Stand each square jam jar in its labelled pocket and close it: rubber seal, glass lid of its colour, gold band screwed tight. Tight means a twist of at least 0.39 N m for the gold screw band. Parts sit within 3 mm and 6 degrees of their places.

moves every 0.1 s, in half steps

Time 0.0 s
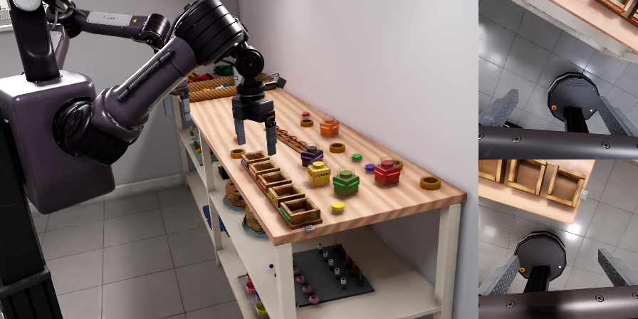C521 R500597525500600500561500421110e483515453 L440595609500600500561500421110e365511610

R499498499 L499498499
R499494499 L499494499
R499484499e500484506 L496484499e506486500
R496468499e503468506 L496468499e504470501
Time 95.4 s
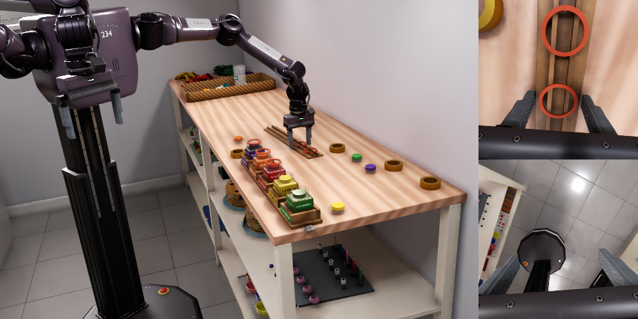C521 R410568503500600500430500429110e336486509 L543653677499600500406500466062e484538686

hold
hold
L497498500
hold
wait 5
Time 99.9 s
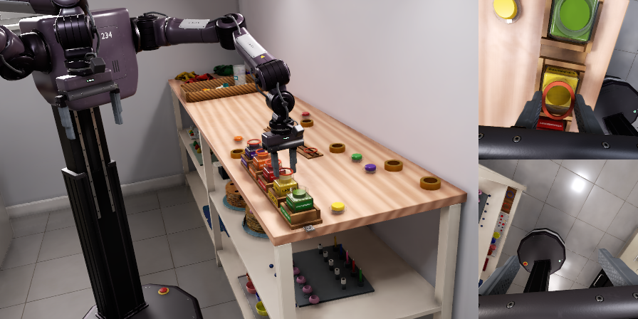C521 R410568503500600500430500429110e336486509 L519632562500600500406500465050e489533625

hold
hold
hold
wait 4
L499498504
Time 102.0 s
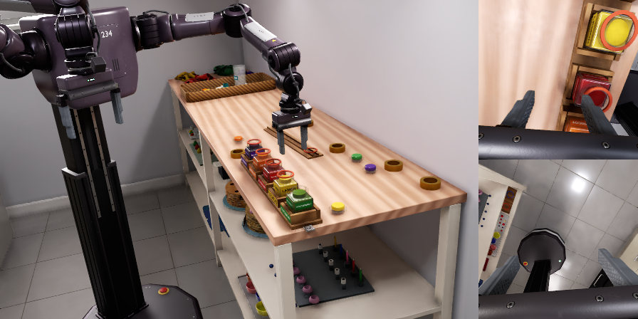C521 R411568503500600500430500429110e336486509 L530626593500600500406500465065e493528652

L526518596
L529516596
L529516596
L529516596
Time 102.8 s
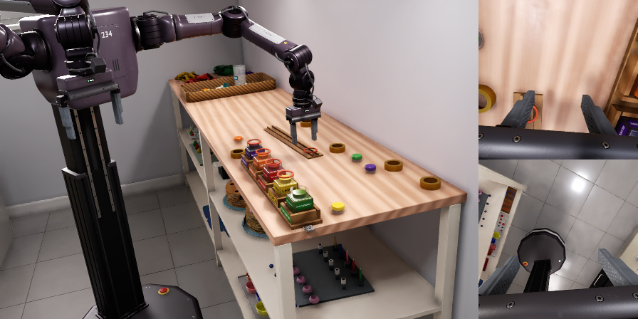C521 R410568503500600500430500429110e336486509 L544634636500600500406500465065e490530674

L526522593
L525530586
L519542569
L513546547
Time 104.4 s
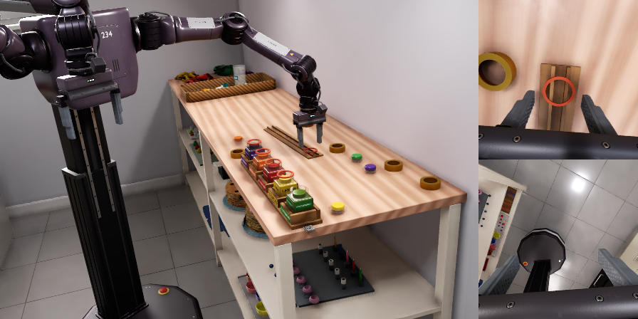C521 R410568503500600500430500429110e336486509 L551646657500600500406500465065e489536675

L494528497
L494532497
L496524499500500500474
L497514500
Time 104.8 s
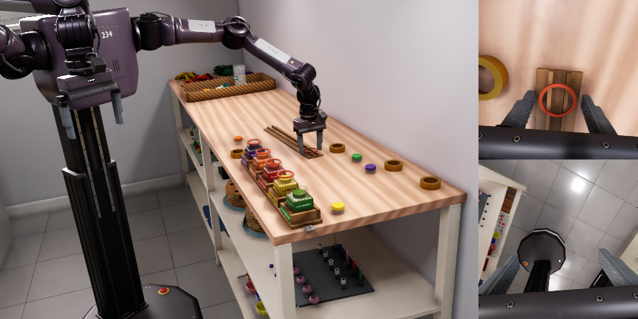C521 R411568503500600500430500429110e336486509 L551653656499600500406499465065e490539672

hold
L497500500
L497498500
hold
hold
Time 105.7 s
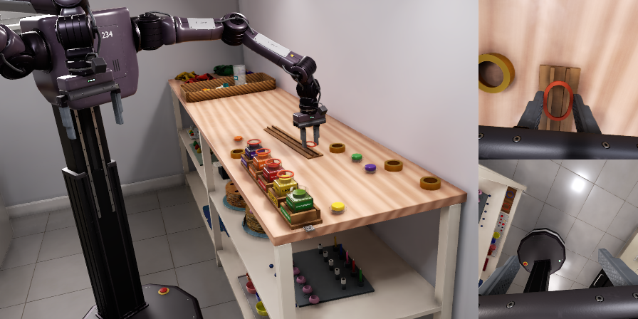C521 R411568503500600500430500429110e336486509 L551645657500600500406500465039e489536675

L494408500
L494414500
L497428500
L497460500
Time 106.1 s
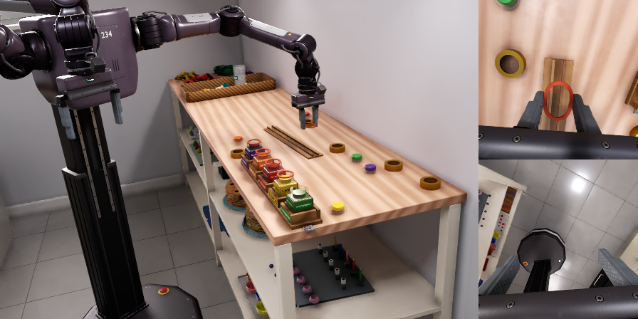C521 R410568503500600500430500429110e336486509 L551628656500600500406500465039e487530682

L497486500
hold
hold
hold
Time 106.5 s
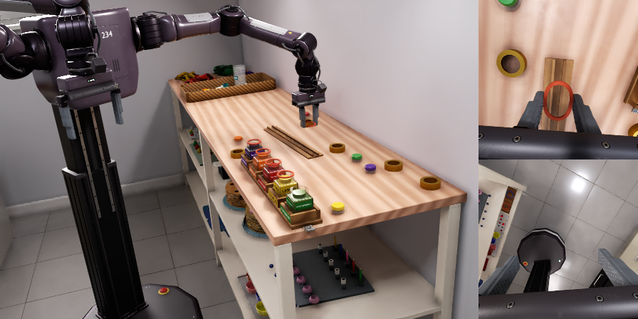C521 R411568503500600500430500429110e336486509 L551627656499600500406499465039e487529682

B502502498
B509507489
B519514476
B530520465
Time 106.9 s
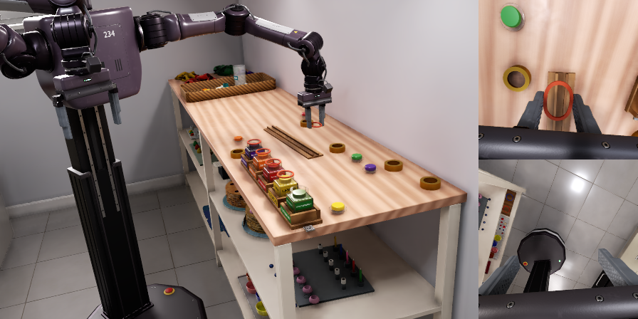C521 R410568500500600500426500432110e338486509 L558626647500600500405500470039e494530677

B538525457
B542528452
B542528451
B538526455
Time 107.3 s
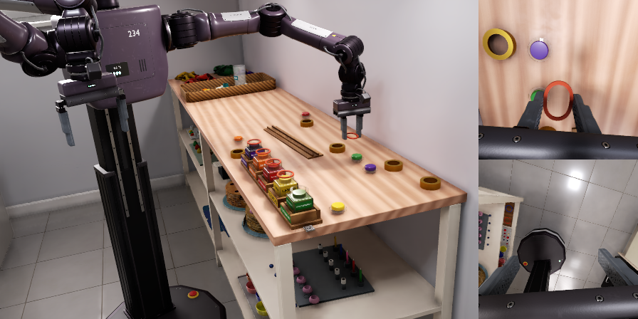C521 R416569489499600500417499444110e343486510 L583628613499600500401499484039e521530653

B532522462
B523516472
B512508484
hold
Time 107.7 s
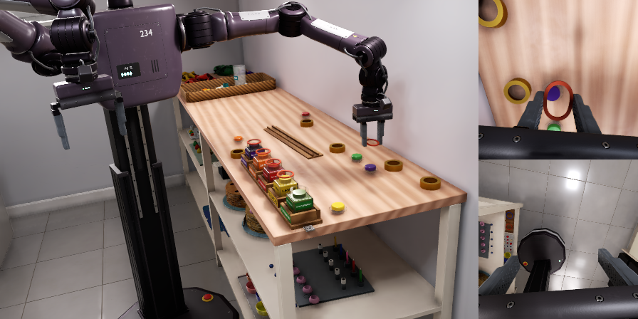C521 R415568484499600500413500450110e344486510 L591628595499600500400499492039e536529638

hold
hold
hold
hold
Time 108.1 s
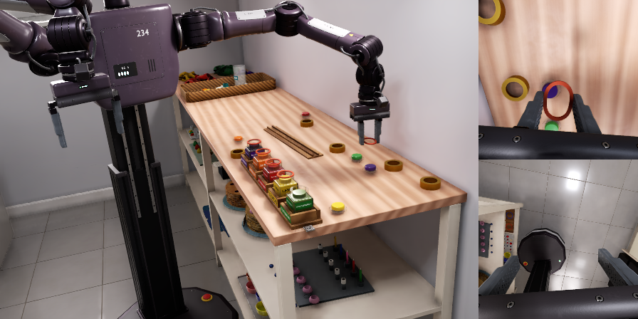C521 R414568485500600500413500450110e345486510 L590627596500600500400500491039e535529638

hold
hold
hold
hold
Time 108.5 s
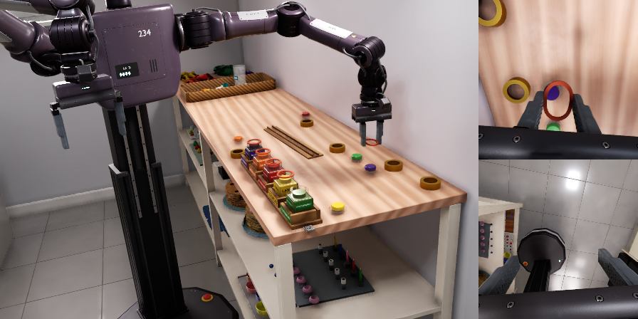C521 R415568485500600500413500450110e345486510 L591627596499600500400499491039e535529637

hold
L497498500
L493500493
L470498473
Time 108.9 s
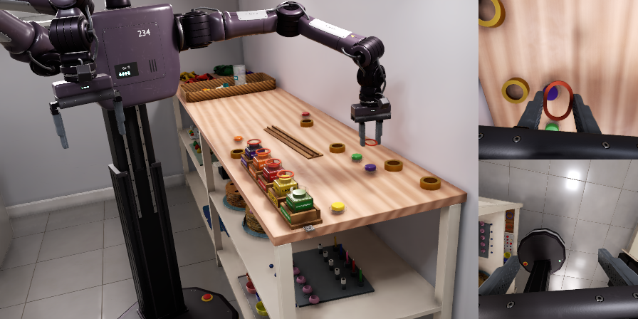C521 R415568485500600500413500450110e345486510 L589628595499600500400499491039e535530637

R497500500 L444496454
L426494439
L419494432
L419494429
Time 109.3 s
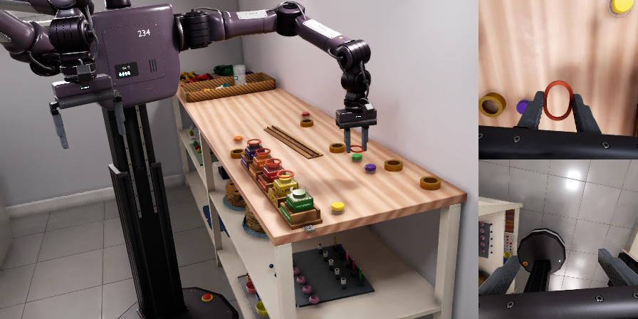C521 R415568485500600500413500450110e345486510 L574627581500600500400500491039e535529638

L419496426
Re507500499 L419496429e505494458
L420496430e507492453
L419494429e501496448
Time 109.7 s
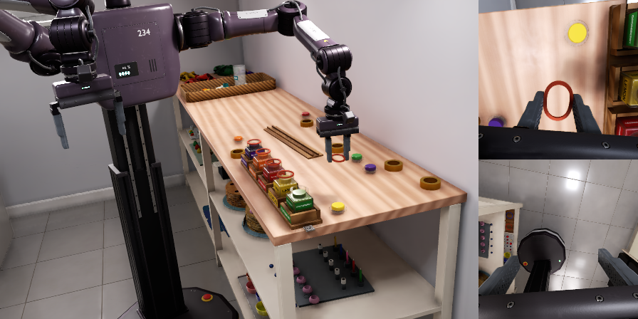C521 R415568484500600500413500450110e345486510 L557626564500600500400500491039e536528631

L417496430500500500503
L419494429
L419496429
L419500429
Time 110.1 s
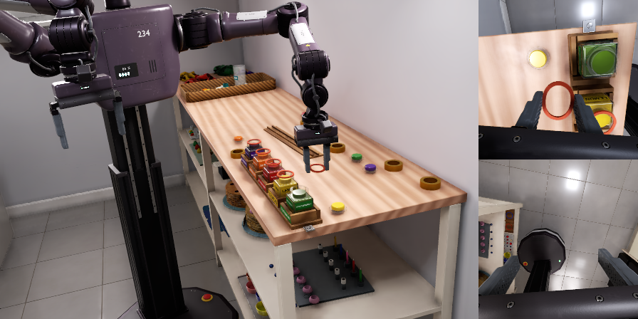C521 R415568484500600500413500450110e345486510 L539626548500600501400500491042e536529618

L422504432
L433514443e487508431
L450524457e485508441
L473516479
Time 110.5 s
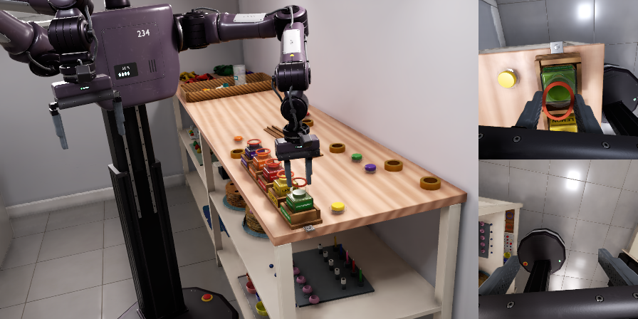C521 R415568484500600500413500450110e345486510 L526630536500600501400500491042e534530604

hold
hold
L500498503
hold
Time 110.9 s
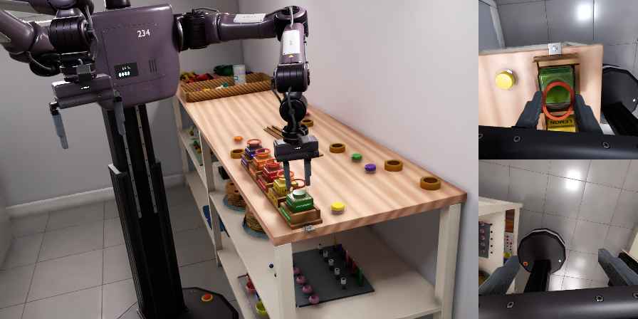C521 R415568485500600500413500450110e345486510 L526630536500600500400500491042e533531604

hold
L500500500
hold
hold
hold
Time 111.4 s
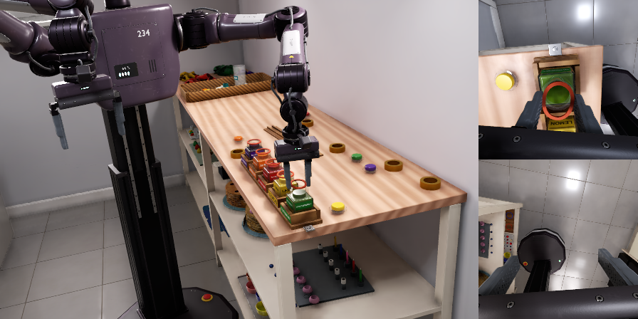C521 R415568484500600500413500450110e345486510 L526630536500600500400500491042e533531603

L500502503
L501504501
L500506503
L499506501500500500520
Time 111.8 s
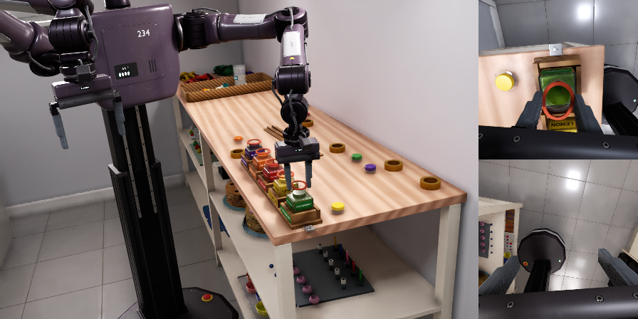C521 R415568484500600500413500450110e345486510 L526631536500600500400500491042e533531603

hold
hold
hold
hold
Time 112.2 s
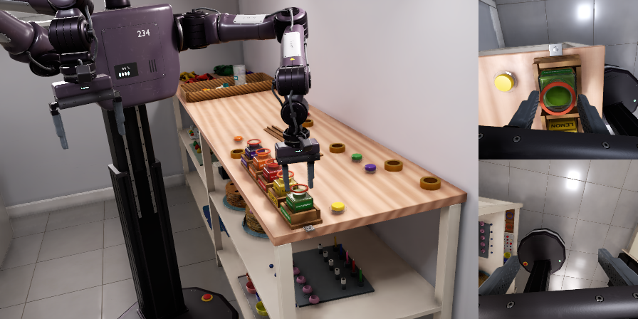C521 R415568484500600500413500450110e345486510 L527632536500600500400500491060e533532603

hold
hold
hold
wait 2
L499488501
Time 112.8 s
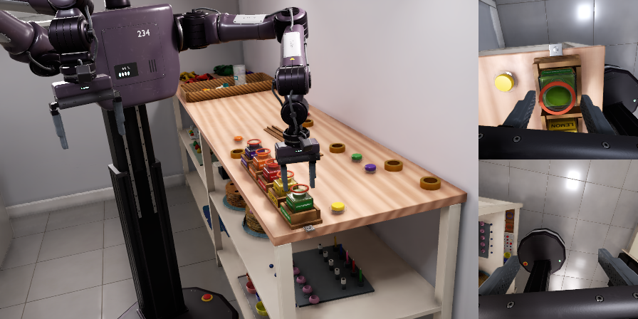C521 R415568484500600500413500450110e345486510 L527632536500600500400500491062e533532603

L504476504500500500493
L531476511500504500500
L562484516500508500500
L584496520500508500500
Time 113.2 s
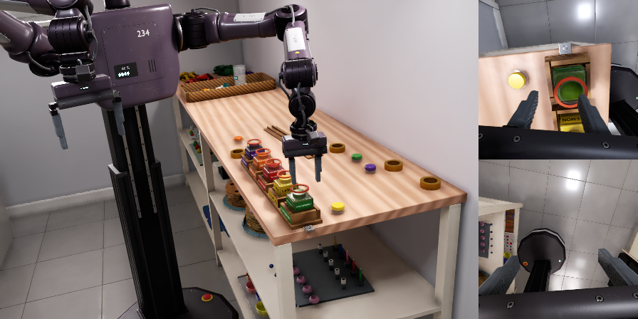C521 R414568484500600500413500450110e345486510 L534627538500600500400500494055e534530606

L589512523500508500500
L579538522500510500500
L562560516499510499500e494520480
L537570511499508499500
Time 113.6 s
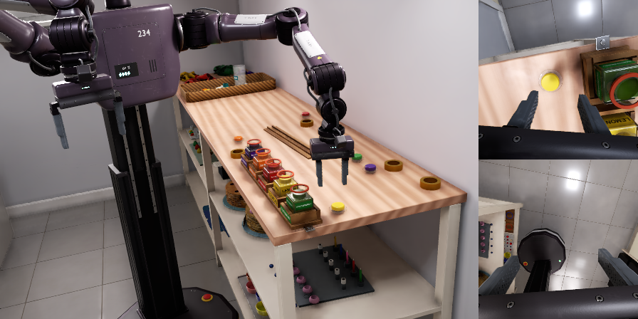C521 R415568485500600500413500450110e345486510 L551636542499600500400499501055e534532606

L514564506499506499500
L501540504500504500500
hold
hold
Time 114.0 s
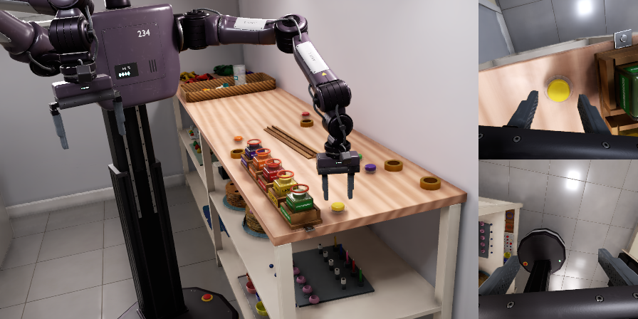C521 R415568484500600500413500450110e345486510 L554645542499600500400499505055e533537603

hold
hold
hold
hold
L496498501
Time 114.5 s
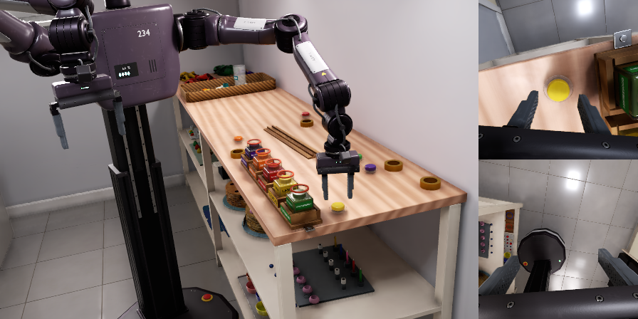C521 R415568484500600500413500450110e345486510 L554645542499600500400499505055e533537603

hold
hold
hold
L499518501
L499536501
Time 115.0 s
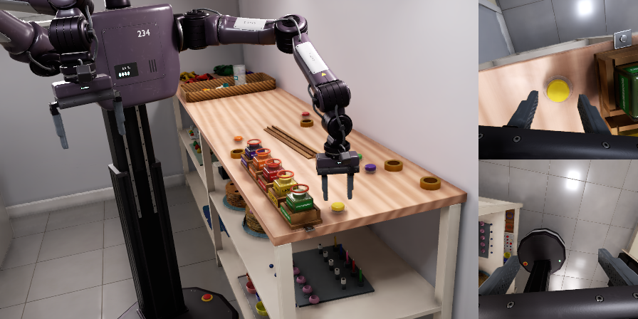C521 R415568485500600500413500450110e345486510 L554646542499600500400499505055e533538603

L497534503
L497520500
L497508500
hold
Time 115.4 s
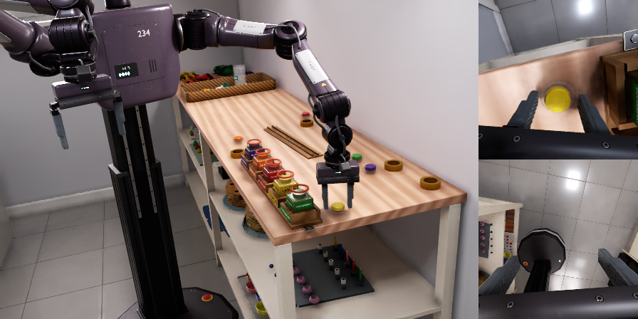C521 R415568484500600500413500450110e345486510 L554652542499600500400499505055e532541601

hold
L497498503499500499460
L499498501499500499460
L499498501500500500460
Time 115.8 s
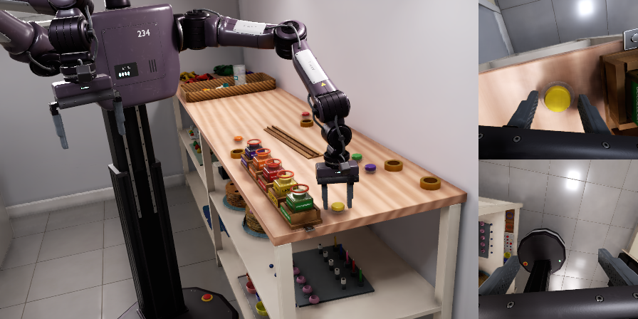C521 R415568484500600500413500450110e345486510 L554652542500600500400500505055e532541601

hold
L497498503501500499460
L497498503501500499490
L499498501500500500490
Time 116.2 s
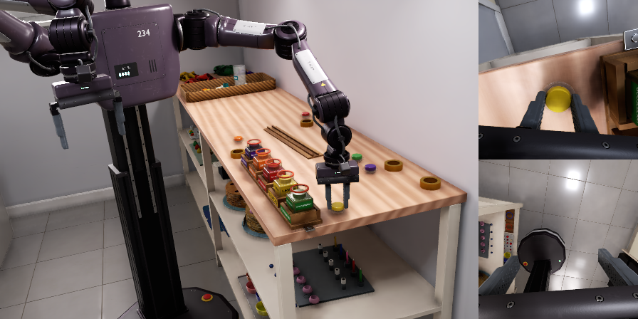C521 R415568484500600500413500450110e345486510 L553652542500600500400500505035e532541601

L499498501500500500490
hold
hold
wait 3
L497464503
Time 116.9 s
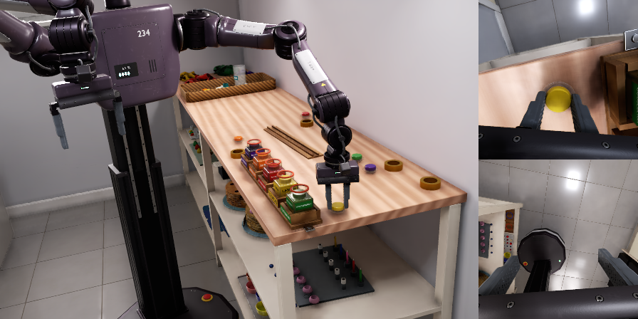C521 R415568484500600500413500450110e345486510 L554652542500600501400500505035e532541601

L494430503
L487410507e512456525
L476406516e512452531
L459412524e510458541
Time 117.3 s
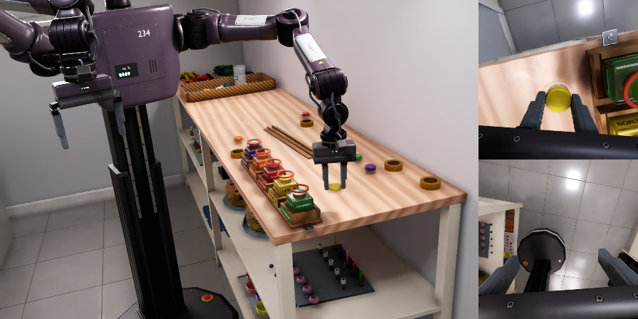C521 R415568484500600500413500450110e345486510 L551635544500600500400500505035e535531609

L441426535
L427450543
L417470548
L411486550
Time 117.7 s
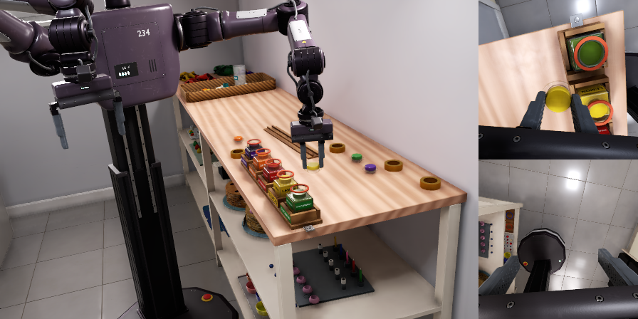C521 R415568485500600500413500450110e345486510 L536623552500600500400500505035e536527621

L414498550
L427514543
L444524532e499506507
L469518517
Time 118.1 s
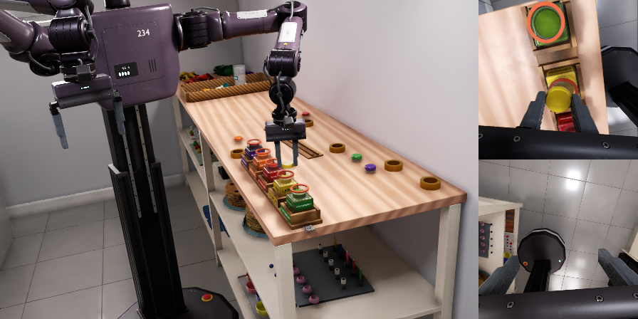C521 R415568485500600500413500450110e345486510 L520625562500600500400500505035e536529628

L489506506
hold
hold
hold
hold
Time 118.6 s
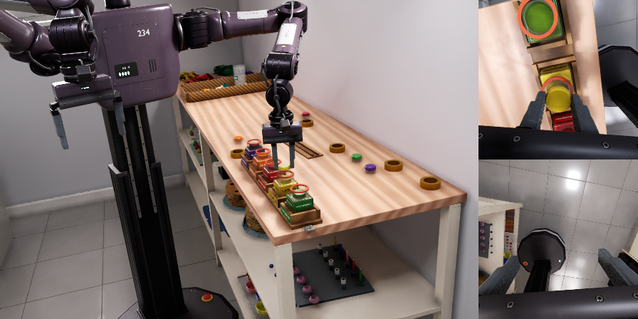C521 R415568484500600500413500450110e345486510 L519626562500600501400500505035e536529628

L500508503
L500518503
L500516503
L499508501499500499526
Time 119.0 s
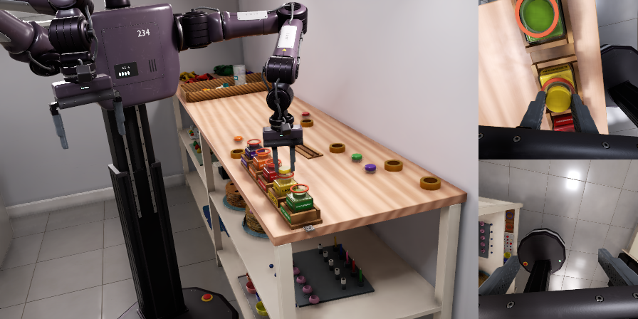C521 R415568484500600500413500450110e345486510 L520629562500600501400500505035e536530627

hold
L496500501
hold
L499498501
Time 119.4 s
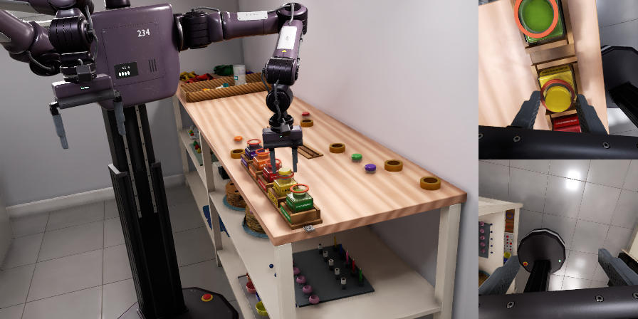C521 R415568485500600500413500450110e345486510 L519630562500600500400500505056e536530627

hold
hold
hold
L499486501
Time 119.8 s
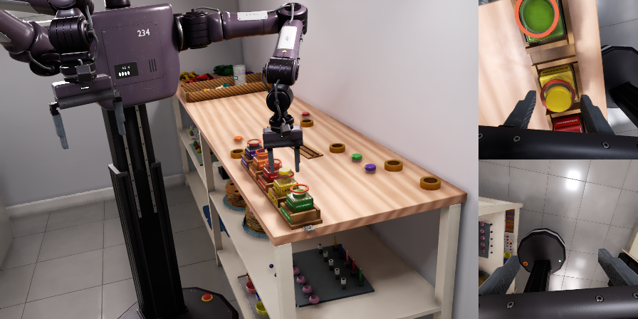C521 R415568484500600500413500450110e345486510 L520630562500600500400500505061e536530627

L501472504500500500494
L517460522
L537456542
L556476560
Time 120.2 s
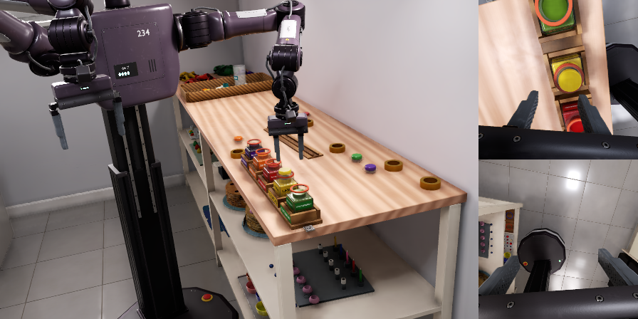C521 R415568484500600500413500450110e345486510 L525621568500600500400500505055e536528635

R499498504 L569504573
L574520578
L573526577
L571526573500500500500
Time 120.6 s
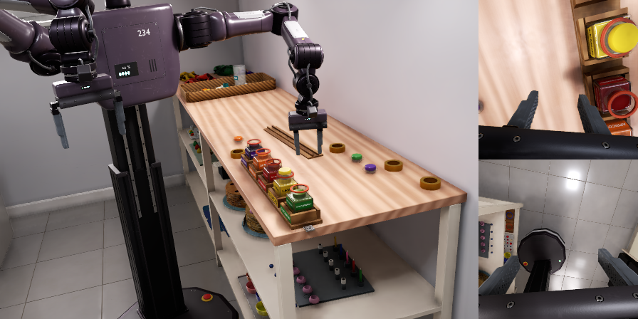C521 R415568485500600500413500450110e345486510 L542626585500600500400500505055e532530651

L570526571
L570526574
L571526576
L570526574
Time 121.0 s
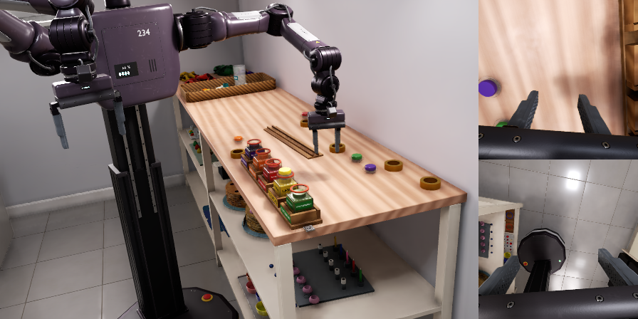C521 R415568485500600500413500450110e345486510 L558633601499600500400499505055e528531660

L570526574
L570524574
L570524574
L569526573
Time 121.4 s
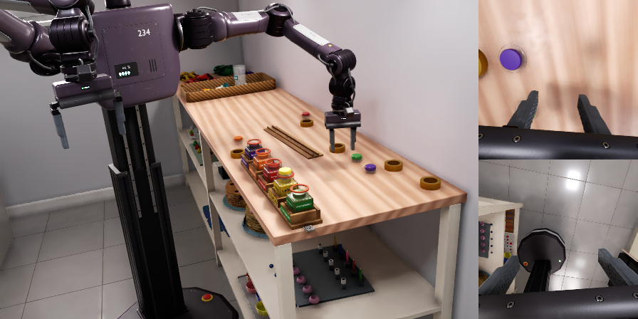C521 R415568485500600500413500450110e345486510 L575639618499600500400499505055e527531661

L570526571
L563526564
L550524555
L529514531
